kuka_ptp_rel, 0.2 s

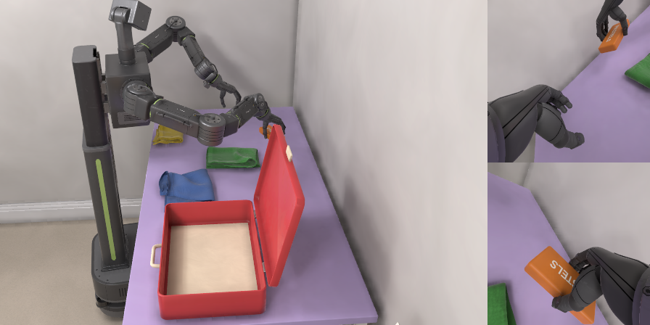R joints 77 44 -81 94 57 -58 39, 613 -154 121, 3 1 -100, 95 31 4, 50, tips 13 8 105, 18 70 105, 4 70 105, -10 69 102, -23 74 92. L joints 115 45 -126 128 45 -55 90, 493 118 151, 11 -3 -99, -97 22 -11, 46, tips 12 -10 104, 18 -69 105, 3 -69 106, -11 -69 102, -24 -71 92. Torso joints 651. Base. Camera 41 -1968 1097, 21 84 -51, 97 -24 0

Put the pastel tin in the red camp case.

R: PTP_REL {A1 0.24, A2 3.20, A3 0.60, A4 2.54, A5 4.47, A6 1.32, A7 -6.78}
R: GRIP(35.0)
L: PTP_REL {A1 -0.08, A2 0.02, A3 -0.03, A4 -0.23, A5 0.51, A6 -0.37, A7 -0.19}
L: GRIP(47.1)
